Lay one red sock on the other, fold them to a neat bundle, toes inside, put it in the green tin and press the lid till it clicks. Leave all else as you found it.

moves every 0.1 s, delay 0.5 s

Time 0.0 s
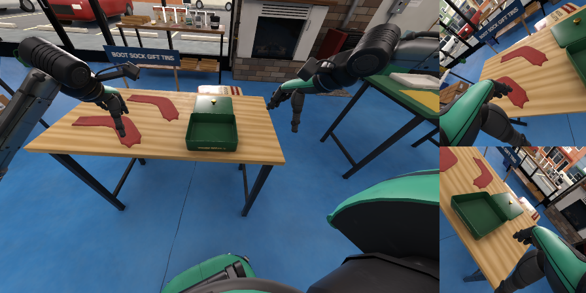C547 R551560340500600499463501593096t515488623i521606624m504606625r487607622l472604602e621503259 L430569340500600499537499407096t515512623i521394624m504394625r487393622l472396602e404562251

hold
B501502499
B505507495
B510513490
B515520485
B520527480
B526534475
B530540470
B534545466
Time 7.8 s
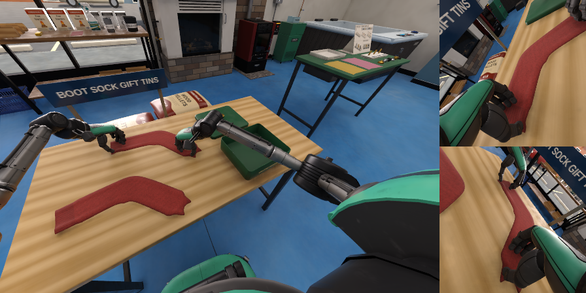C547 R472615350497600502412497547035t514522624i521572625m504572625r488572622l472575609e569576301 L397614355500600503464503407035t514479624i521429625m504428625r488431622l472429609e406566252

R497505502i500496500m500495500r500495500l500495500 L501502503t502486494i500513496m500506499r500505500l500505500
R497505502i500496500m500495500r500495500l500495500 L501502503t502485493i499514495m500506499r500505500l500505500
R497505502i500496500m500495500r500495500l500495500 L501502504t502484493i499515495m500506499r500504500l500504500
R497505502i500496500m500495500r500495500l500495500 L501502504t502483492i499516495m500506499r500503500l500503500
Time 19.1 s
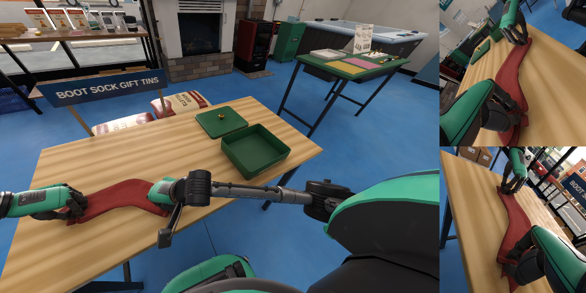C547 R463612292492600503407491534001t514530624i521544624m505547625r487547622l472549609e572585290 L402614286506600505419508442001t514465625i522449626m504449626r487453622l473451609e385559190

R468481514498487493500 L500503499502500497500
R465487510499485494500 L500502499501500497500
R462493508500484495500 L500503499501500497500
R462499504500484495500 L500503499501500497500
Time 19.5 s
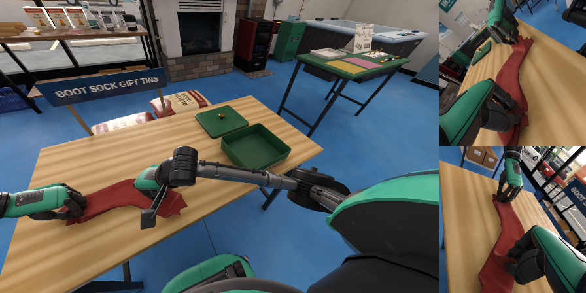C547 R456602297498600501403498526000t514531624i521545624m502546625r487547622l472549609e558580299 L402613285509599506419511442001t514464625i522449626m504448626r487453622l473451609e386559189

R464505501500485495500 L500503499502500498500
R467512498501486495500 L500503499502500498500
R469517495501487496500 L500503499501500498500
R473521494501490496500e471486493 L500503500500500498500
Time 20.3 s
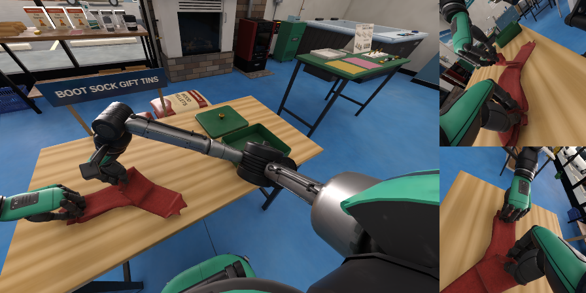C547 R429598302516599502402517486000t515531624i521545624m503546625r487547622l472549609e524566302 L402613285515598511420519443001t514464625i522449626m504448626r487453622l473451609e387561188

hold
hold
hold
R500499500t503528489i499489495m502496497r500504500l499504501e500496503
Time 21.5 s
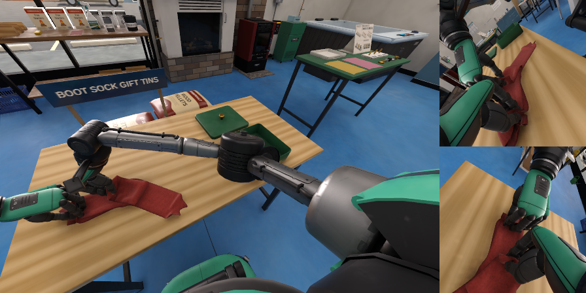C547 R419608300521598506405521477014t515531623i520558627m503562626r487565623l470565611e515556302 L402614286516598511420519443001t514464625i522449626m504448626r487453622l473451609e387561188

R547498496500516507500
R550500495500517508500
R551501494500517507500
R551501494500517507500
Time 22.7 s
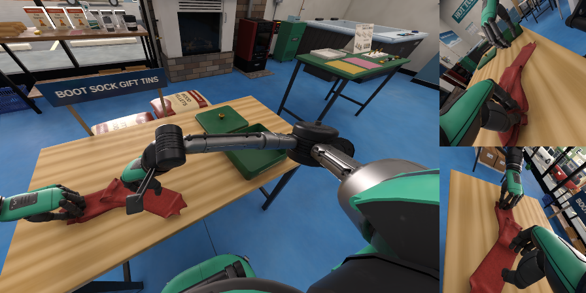C547 R460596295499600501403498524040t515519624i521574626m504574626r488575622l473577610e568559311 L402613286516598511420519443001t514464625i522449626m504448626r487453622l473451609e387561188

R499501501
hold
hold
R500500500
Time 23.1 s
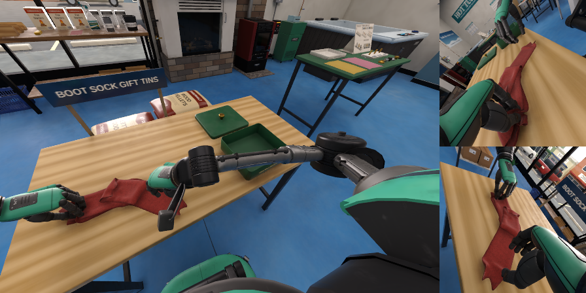C547 R468603294495600501406495533040t515519624i521574626m504574626r488575622l473577610e577563307 L402613286516598511420519443001t514464625i522449626m504448626r487453622l473451609e387561188

R500502500
R500511500500501500500e501501499
R500520501
R500521501
R500518500
R499515500
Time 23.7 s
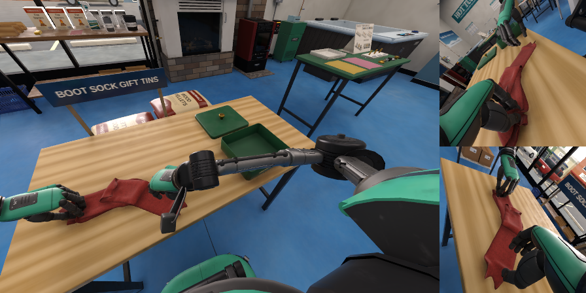C547 R468604294495600502406495533040t515519624i521574626m504574626r488575622l473577610e577563307 L402613286516598511420519443001t514464625i522449626m504448626r487453622l473451609e387561188

R499513500
R500508500
hold
hold
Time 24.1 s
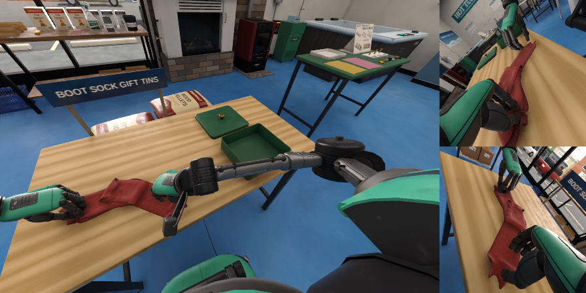C547 R468611294495600502406495534040t515519624i521574626m504574626r488575622l473577610e577565305 L402613286516598511420519443001t514464625i522449626m504448626r487453622l473451609e387561188

R500504501t501500501
hold
R499504501t501505501i500495500m500494500r500494500l500497500
R498504502t501505500
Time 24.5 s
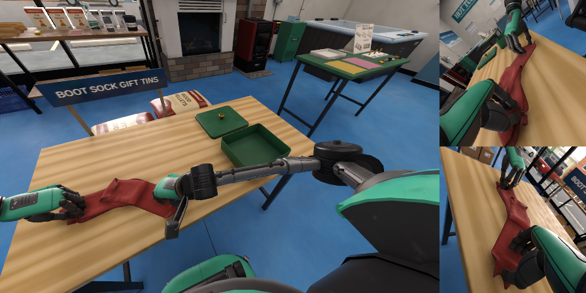C547 R468614294495600502406495534040t514519624i521574626m504574626r488575622l473577610e577566305 L402614286516598511420519443001t514464625i522449626m504448626r487453622l473451609e387561188

R497505502i500494500m500494500r500494500l500497500
R497505502t501506500i500494500m500494500r500494500l500496500
R497505502t501501500i500494500m500494500r500494500
R497505502i500494500m500494500r500494500l500496500
R496505502i500494500m500494500r500494500l500495500
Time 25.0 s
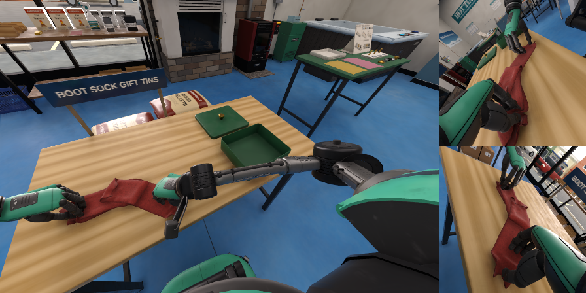C547 R468614294496600501406495534035t514520625i521570626m504570626r488570622l473575610e576566305 L402614286516598511420519443001t514464625i522449626m504448626r487453622l473451609e387561188

R496505502i500494500m500494500r500494500l500495500
R497505503i500494500m500494500r500494500l500494500
R497505503i500494500m500494500r500494500l500494500
R497505502i500493499m500493499r500494499l500494500
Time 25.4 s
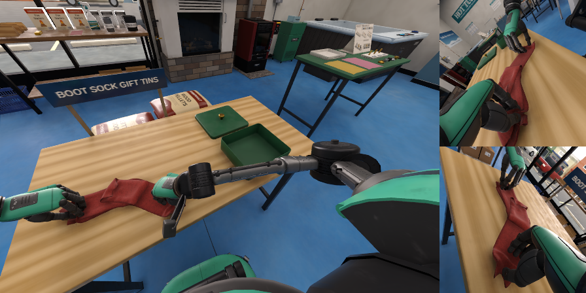C547 R467614294496600501406495534029t514520625i521563626m504563626r488563622l473571610e575566305 L402614286516598511420519443001t514464625i522449626m504448626r487453622l473451609e387561188

R497506502i500493499m500493499r500494499l500494500
R497506502i500494499m500494499r500494500l500494500
R496506502m500495500l500494500
R496506502t501513498m500499499r500497500l500492500
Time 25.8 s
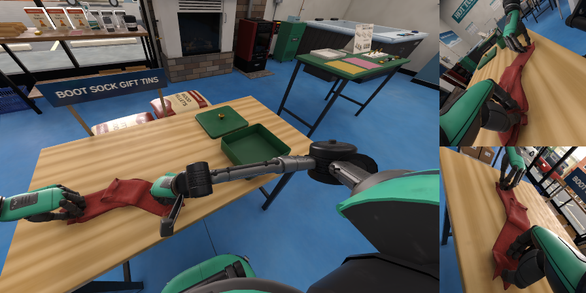C547 R465614295496600501406495534023t514518625i521556626m504556626r488556622l472563610e574567306 L402613286516598511420519443001t514464625i522449626m504448626r487453622l473451609e387561188

R497506503t503527494i499491496m500496497
R498506503t504538488i498485493m501493496
R498504502t504533487i498484492m501492496l501498499
Rt504530488m501492497
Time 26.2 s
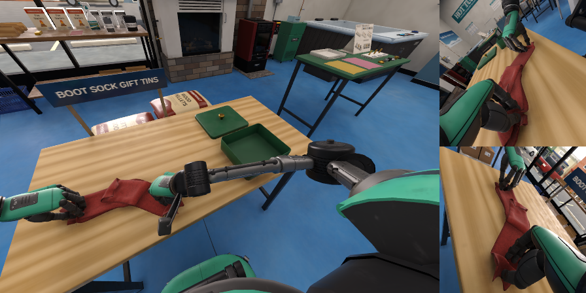C547 R464614295496600501406496534017t514517625i521549625m504548625r488549622l472556610e573567306 L402614286516598511420519443001t514464625i522449626m504448626r487453622l473451609e387561188

Rt504530487i497484491m500491496
R498498501t504531487i497483491
R495487502
R489476504500498499500t504532487
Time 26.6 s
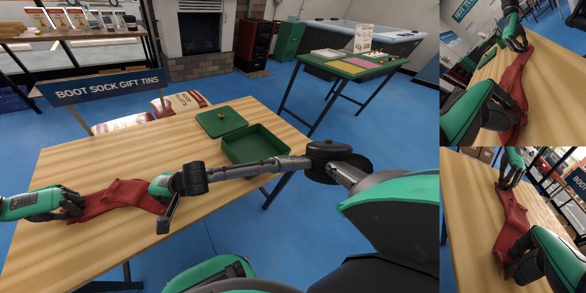C547 R463615296495600502406495534000t515532623i521546624m505546624r488547622l472549609e572567306 L402613286516598511420519443001t514464625i522449626m504448626r487453622l473451609e387561188

R482470506499494497500t504531486
R475469509498491495500t504532486e469480517
R470470511498488493500
R466474511498486493500
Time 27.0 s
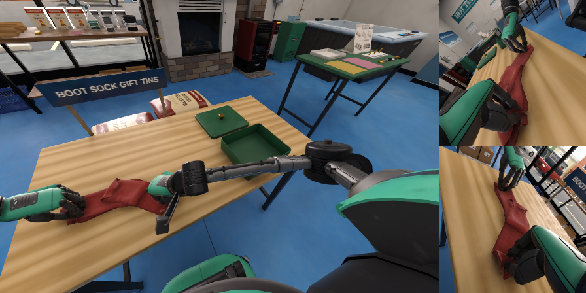C547 R463613296495600502406495534000t515533623i521547624m503545624r488547622l473549609e572567306 L402613286516598511420519443001t514464625i522449626m504448626r487453622l473451609e387561188

R462480510499484494500t504532485
R460488508499483494500
R459495505499482494500
R460503502500483495500
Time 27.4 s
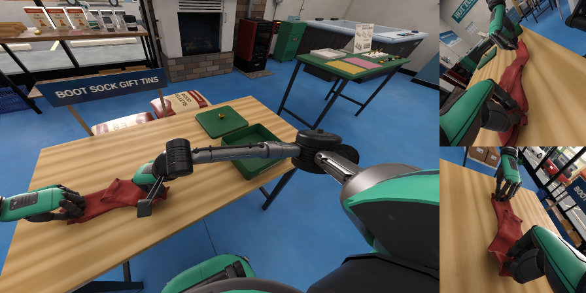C547 R454601299502600500403502523000t515534623i522547625m503545625r488547622l473549609e560560312 L402613286516598511420519443001t514464625i522449626m504448626r487453622l473451609e387561188

R462511499501484495500
R466518496501487495500
R470522494501489495500e461496485
R475525494501492496500e468493487
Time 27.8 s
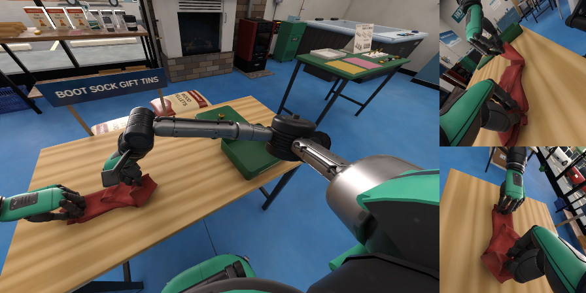C547 R439596302511599500401511500000t515534623i522548625m503545625r488547622l473549609e541554314 L402613286516598511420519443001t514464625i522449626m504448626r487453622l473451609e387561188

R481525497501496497500e475495488
R488521498e485500490
R494511499
hold
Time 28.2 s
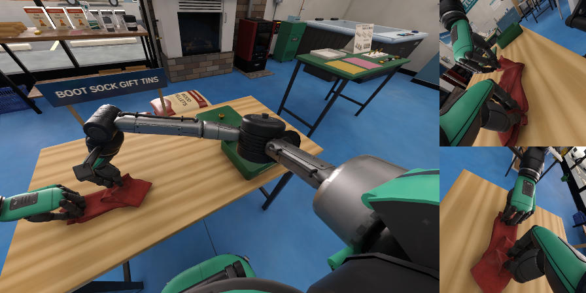C547 R425602301519598503404519481000t515535623i522548625m503545625r488547622l473549609e523552308 L402613286516598511420519443001t514464625i522449626m504448626r487453622l473451609e387561188

hold
Rt504531486
Rt503527488i497485492m502495496r500502500l499502501
R500499501t501513496i499499498m501506499r499509501l499508501
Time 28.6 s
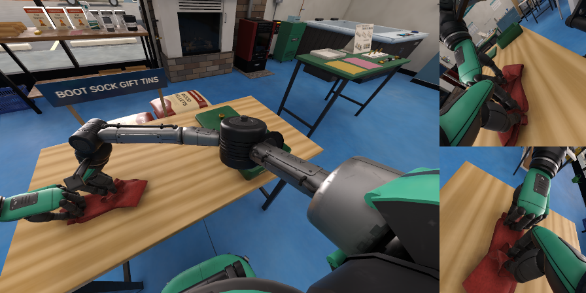C547 R419610300522598504405522477000t515535623i522548625m503545625r488547622l473549609e515551304 L402614286516598511420519443001t514464625i522448626m504448626r487453622l473451609e387561188

R500498501t500498500i500514500m500515501r500514500l499517501
R500496500t499492502i500517501m500517501r500518501l500515500
R502486500t499488502i499516500m501515500r501511499l501508499e503487507
R506474501t500493501i499508500m501508500l501505499e507479511
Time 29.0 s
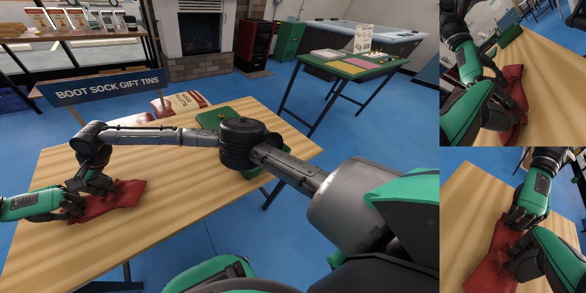C547 R419610300521598505405522478000t516535623i522548625m503545625r488548622l473549609e515551304 L402614286516598511420519443001t514464625i522448626m504448626r487453622l473451609e387561188

R510469505i499502500e511480513
R514472507500502500500l500503500
R521480512501508501500
R527484518501514503500 L501501500
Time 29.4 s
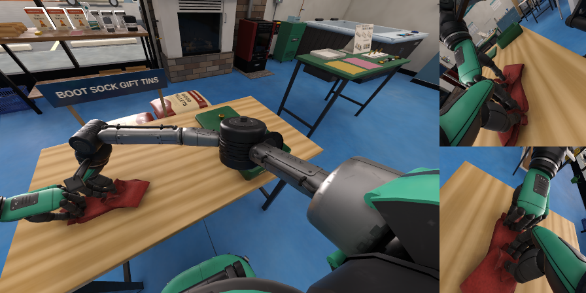C547 R420607300521598504405522477020t515529624i522565625m504564625r488566622l472565610e516550305 L402614286516598511420519443001t514464625i522448626m504448626r487453622l473451609e387561188

R533490523501518504500 L504493502498500502500
R536492524501519504500 L508483504497500504500
R537493524501519503500 L513474508496501506500
R537493524501518503500 L517472511495503508500
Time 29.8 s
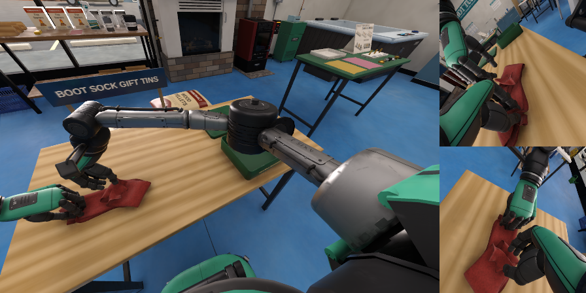C547 R425596302520598505404521482025t515527624i521567625m504567625r488566621l472569609e522543311 L402613286516598511420519443001t514464625i522448626m504448626r487453622l473451609e387561188

R536494524501518503500 L521472514495504508500
R536494524501518504500 L524475515494505509500
R536494524501518504500 L528481516494507510500
R537493524501518504500 L531487518494509511500
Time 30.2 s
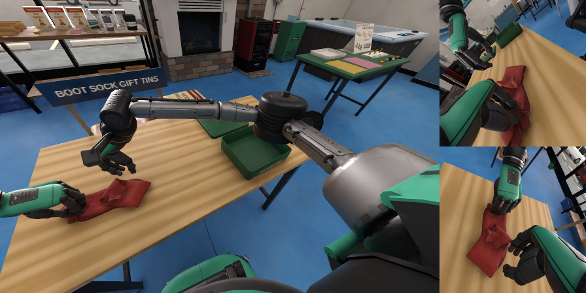C547 R439592311515599502401515507025t515527624i521567625m504567625r488566621l472569609e540542316 L405608287511599508419514443001t514464625i522449626m504448626r487453622l473451609e385558189

R537493524501518503500 L533494518494511512500
R536494524501519503500 L533500517494511512500
R536494524501519503500 L531506515495510512500
R536493524501518504500 L529510512496508511500
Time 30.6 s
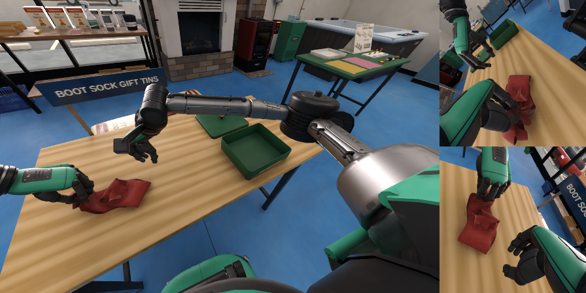C547 R453590321510600500406509532025t515527624i521567625m504567625r488566621l472569609e557542318 L414598292499600499414498448001t515464625i522449626m504448626r487453622l473451609e385561201

R536493524501518504500 L528513510496507510500
R534494522501517503500 L527516508497506509500
R522496514501511502500 L526518508497506509500
R509498505 L523517507498506509500
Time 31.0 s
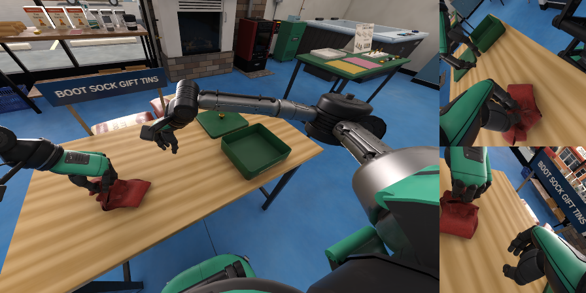C547 R467587331504600499417504556025t515527624i521567625m504567625r488566621l472569609e571542315 L426598299482598492410480462001t515464625i522449626m504448626r487453622l473451609e389566220

L515511505498504506500
hold
hold
hold
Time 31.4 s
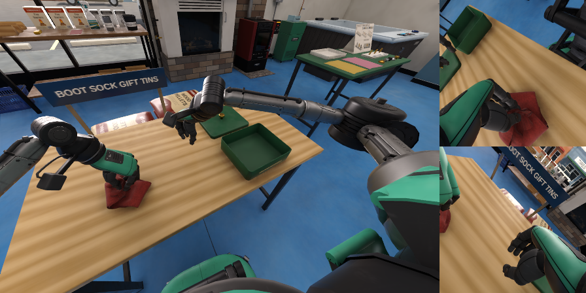C547 R480585340499600500431499572025t515527624i521567625m504567625r488566621l472569609e582542312 L436604303468594489410466472001t515464625i522449626m504448626r487453622l473451609e395569231

hold
R499500500500508500500t500497500i500503500m500503500r499504501l500504500e495497502 L500499500t504463481
R498500499500516500500t500491500i500509500m500509500r499510501l500510500 Lt503474489i498510495m500504497r500494500l499494501
R497500498500520500500t500486500i500514500m500514500r500512500l500513500 L500498500t501496497i499494499m500492499r500487500l497486501
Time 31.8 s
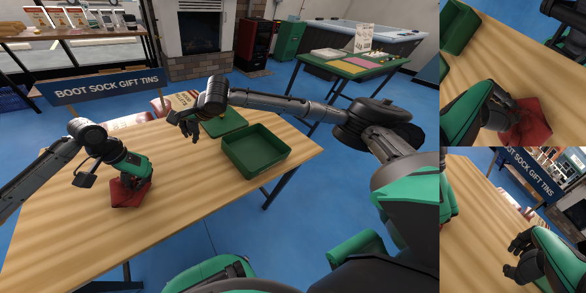C547 R480585340499600501431499573025t515527624i521567625m504567625r488566621l472569609e583542312 L439607304462592489411461476001t515464625i522449626m504448626r487453622l473451609e398570235

R497501497499520499500t500483500i500517500m500516500r500513500l500516500 L500496500t500510499i499485500m500489499r500484500l499481501
R497501498499520499500t500482500i500517500m500517500r500515500l500515498 L500484500t500513500i500484500m500487499r500484500l500488499
R498500498500520499500t500482500i500517500m500517500r500517500l500514496 L500473500t500514501i500487500m500489500r500491500
R498500498500520500500t500484500i500516500m500517500r500519500l500512495 L495469498501499500500t500505500i500495499m500494500r500495500l501496499
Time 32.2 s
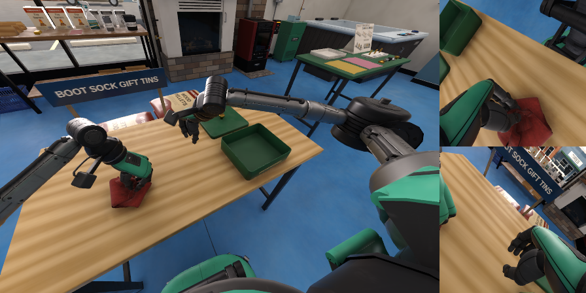C547 R480585340499600501439499579032t515524624i521570625m504570625r487571622l472573609e581541313 L439607304462592489411461476001t515464625i522448626m504448626r487452622l473450610e397570235

R495500496500519500500t500486498i500511499m500514500r500517500l500511495 L488472495501497499500t500501500i500500499
R482500487500512500500i500507499l500507496e470502506 L473479490502493497500t500499500i500502500m500501500l501497500
R467501477500505499500e461501507 L459486486503489495500
R458500471e455501505 L449492483504486493500
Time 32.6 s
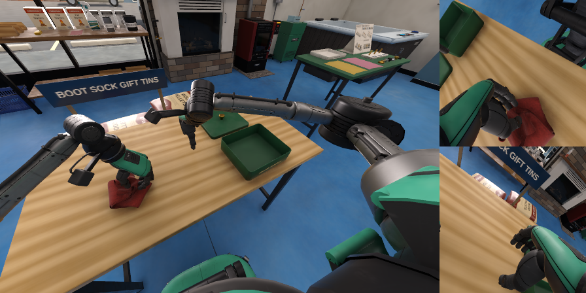C547 R479586339500600500463500593076t515502625i521593626m504592625r487590622l472593608e574543315 L439601304462592489411461476027t515474624i521431626m504433625r487433622l471433609e397568236

R457501470i500501500e453502502 L447494481505486493500
R458499471 L446494481505486493500
R459501471 L447495481505486494500
R459500471 L447494482505486494500
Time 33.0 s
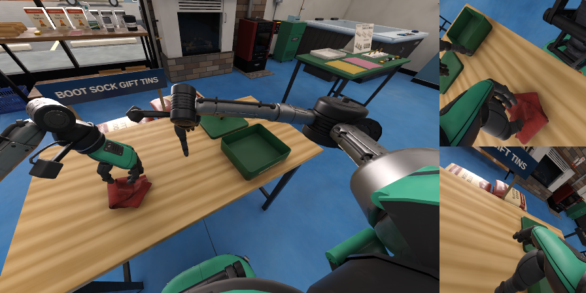C547 R472585334500600500481500598096t515488623i521605625m504606626r487607622l472602603e562544317 L430592301467594489412465467028t515475624i521432625m504432625r487431622l472429609e391565230

R459502471 L447494481504486494500
R460505472e457500488 L446494481504486493500
R463509473e461501486 L446495481504486493500e494464462
R466514475e465503484 L447495481505486493500
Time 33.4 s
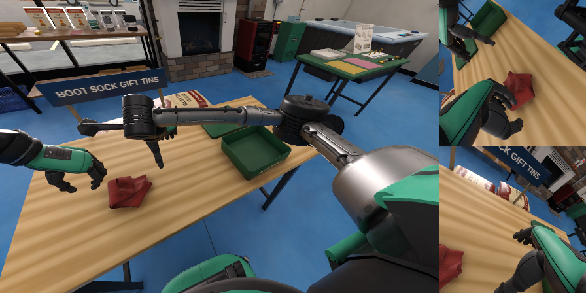C547 R455586322500600500481500598096t515488623i521605624m504606626r487607622l473601604e544545317 L409590294479597491418477448028t515475624i521432625m504432625r487431622l473429609e384559210

R469516478e469501484 L448495481505486493500
R481512486e481498490 L449495482505486494500e500436482
L451495483504487494500e502444491
R500500500 L466494489503491497500
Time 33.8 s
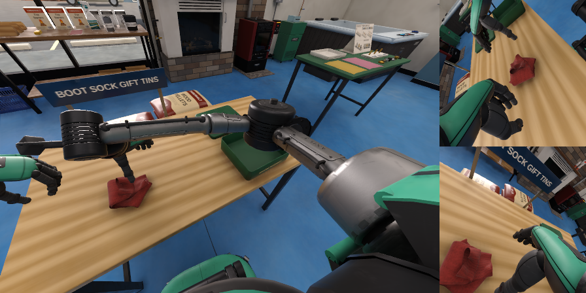C547 R439587311501600500481500598096t515488623i521606624m504606626r487607622l473601604e526545312 L388588286490599494428488431028t515475624i521432625m504432625r487431622l473429609e381547193

hold
hold
L501500500
hold
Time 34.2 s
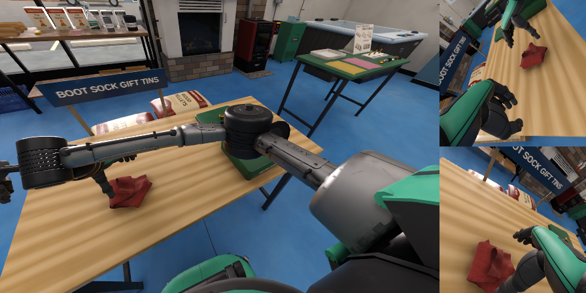C547 R431593305501600500481500598096t515488623i521606624m504606626r487607622l473601604e518546307 L368586279499600500442499418028t515475624i521432625m504432625r487431622l473429609e381525185

hold
hold
hold
hold
hold
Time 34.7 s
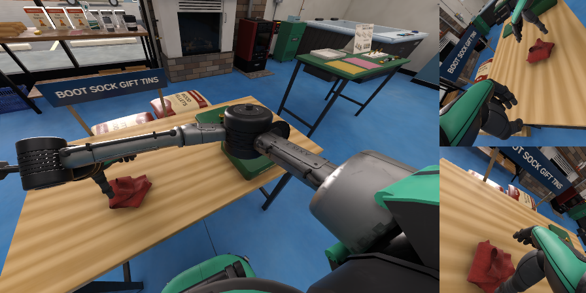C547 R431592305500600500481500598096t515488623i521606624m504606626r487607622l473602604e518546307 L364585278500600500445500417028t515475624i521432625m504432625r487431622l473429609e381522184

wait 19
R500503500
R497515498500504500500
R495529495500509500500
R494535494500509500500
R496534496501506500500
R498528498501503500500
R500523499
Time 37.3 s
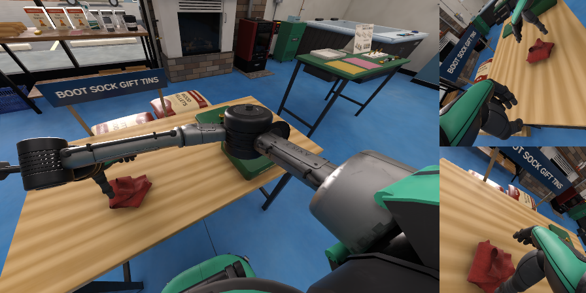C547 R430594305500600500482500598096t515488623i521606624m504606626r487607622l472603603e517547307 L364585278500600500445500417028t515475624i521432625m504432625r487431622l473429609e381522184

R500518500e500505498
R500515500
R500512501
R500511500e502509496
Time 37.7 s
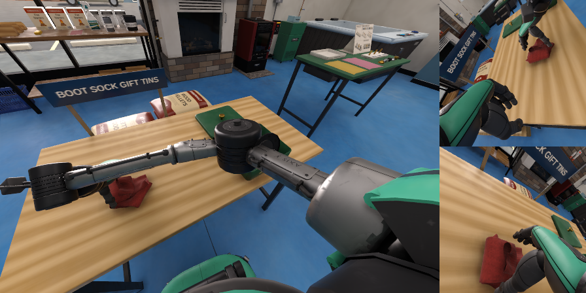C547 R429608303501600500492500600096t515488623i521606624m504606626r487607622l472603603e513553302 L364586278500600500445500417028t515475624i521432625m504432625r487431622l473429609e381522184

R501507500
hold
hold
hold
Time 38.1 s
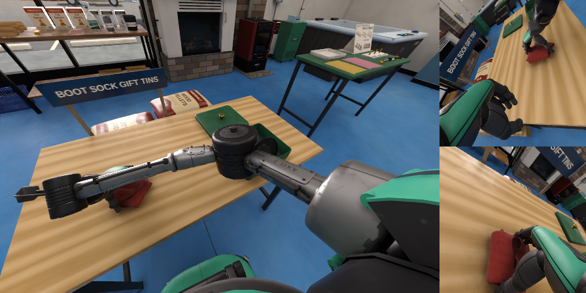C547 R429614303500600500492500600096t515488623i521606624m504606626r487607622l472603603e513555301 L364585278500600500445500417028t515475624i521432625m504432625r487431622l473429609e381522184

hold
Rt500509501i500493501m500496500r500497499l500497502
R500501500t500515501i500488501m500490500r500491499l500493504
R500501500498500500500t500517502i500486501m500487501r500489500l500490505
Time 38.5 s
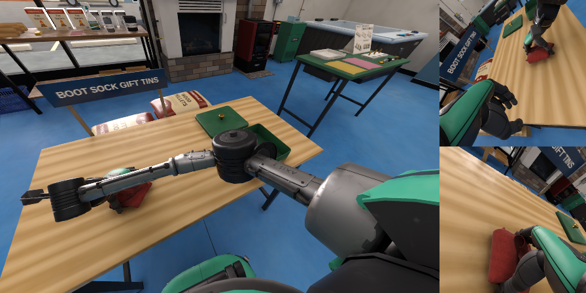C547 R429615303500600502492499600096t515488623i521606624m504607625r487607622l472603603e513557300 L364585278500600500445500417028t515475624i521432625m504432625r487431622l473429609e381523185

Rt500516501i500488500m500486501r500488500l500490504
Rt500514501i500488500m500487501r500487500l500490503
Rt500512500i500489500m500487500r500488500l500490501
Rt500512500i500488500m500488500r500488500l500487500
Rt500511500i500488500m500488500r500488500l500489500
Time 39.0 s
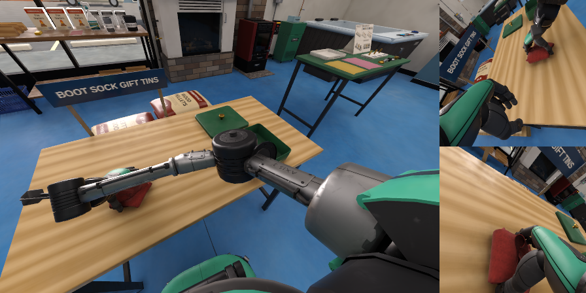C547 R428615303500600501492499600087t515497624i521596625m504601625r487600621l472598606e513557300 L364585278500600500445500417028t515475624i521432625m504432625r487431622l473429609e381522185

Rt501511500i500489500m500488500r500488500l500495500
Rt501510500i500494500m500489500r500495500l500496500
Rt501509500i500495500m500495500r500496500
Rt500504500m500496500
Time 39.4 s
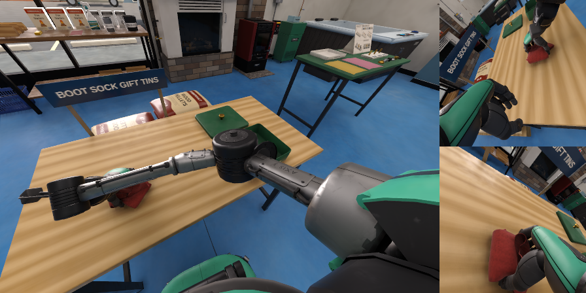C547 R428615303500600500492500600062t514508624i521582626m504587625r487585622l472584609e513557300 L364585278500600500445500417028t515475624i521432625m504432625r487431622l473429609e381522185

Rt500505499
R501502501t500503499m500499500r500497500l500498500
R502492500t501516497i500490498m500497499r500494500l500494500
R503481500t502526493i499484496m500494498
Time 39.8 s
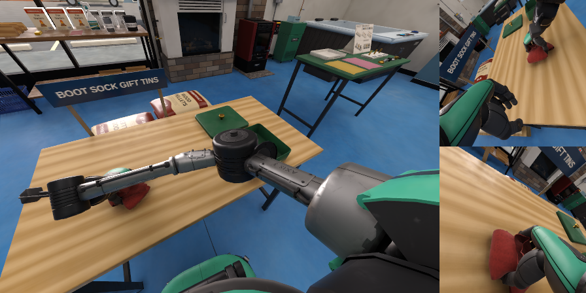C547 R428615303500600500492500600043t515516625i521575626m504573625r487573622l472575609e513557300 L364585278500600500445500417028t515475624i521432625m504432625r487431622l473429609e381522185

R507470503t503529492i499484496m500492498r500496500l500496500
R513466505t502515496i500490498r500496500l500496500
R519462508t501504500i500494499m500497500r500495500l500495500
R524462509t501500500i500495499r500495500l500495500e520484518
